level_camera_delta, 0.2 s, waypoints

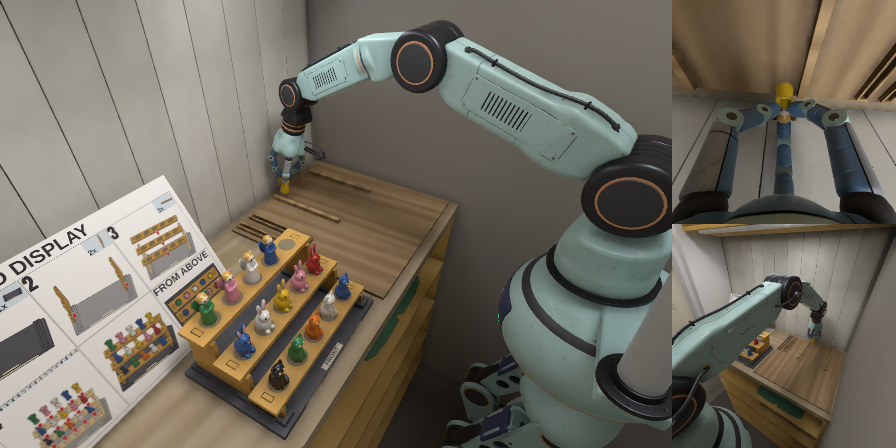R -146 565 934, -24 97 11, -81 -13 -57, 12, tips 0 -14 146, 12 7 146, -12 7 146. Base. Camera 643, 0 62 78, 100 0 0

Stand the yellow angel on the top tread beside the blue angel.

R502459493500500500488t500510495i487493492m512493493 B500500500
